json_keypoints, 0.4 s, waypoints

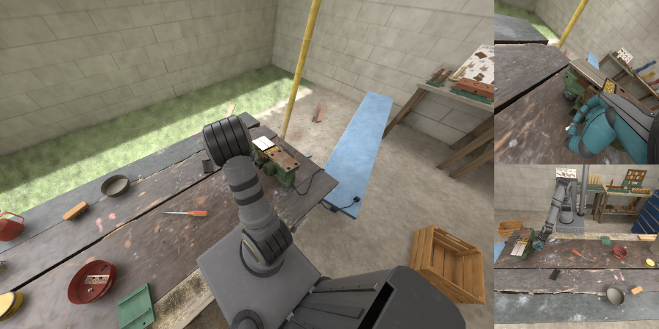R 417 -220 899, 9 5 -99, -3 -100 -6, 2, tips 15 27 91, 16 47 92, 5 36 57. Base. Head -38 52. Camera -1 112 1558, 49 -39 -78, -62 -78 0
{"arm": {"points": [406.1, -226.4, 1018.8, 417.5, -209.1, 900.1, 416.9, -230.8, 898.9], "thumb": [14.8, 27.4, 90.6], "index": [15.9, 47.2, 92.2], "middle": [5.3, 36.5, 56.9]}, "base": [0.0, 0.0, 0.000], "head": [-0.669, 0.899]}

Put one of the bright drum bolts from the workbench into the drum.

{"arm": {"points": [390.0, -275.7, 1085.0, 405.4, -247.8, 968.8, 414.3, -266.0, 967.4], "thumb": [15.3, 30.3, 89.6], "index": [16.3, 44.3, 90.8], "middle": [5.3, 36.5, 56.8]}, "base": [0.0, -0.2, 0.000], "head": [-0.667, 0.899]}
